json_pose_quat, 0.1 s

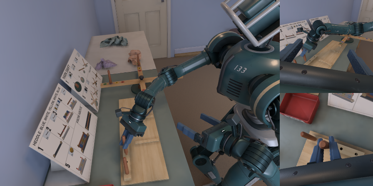R 589 109 130, 50 31 -81, 53 -85 0, 14. L 338 208 308, 54 -84 -7, -82 -51 -25, 110. Base. Camera 519 696 786, -3 -82 -57, -99 9 -8
{"right": {"position": [0.589, 0.109, 0.130], "rotation": [0.084, -0.915, -0.260, -0.296], "gripper": 0.014}, "left": {"position": [0.338, 0.208, 0.308], "rotation": [0.249, 0.593, -0.427, 0.635], "gripper": 0.110}, "base": [0.000, 0.000, 0.000]}

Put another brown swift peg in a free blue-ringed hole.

{"right": {"position": [0.572, 0.064, 0.151], "rotation": [0.077, -0.922, -0.237, -0.296], "gripper": 0.000}, "left": {"position": [0.337, 0.208, 0.309]}}
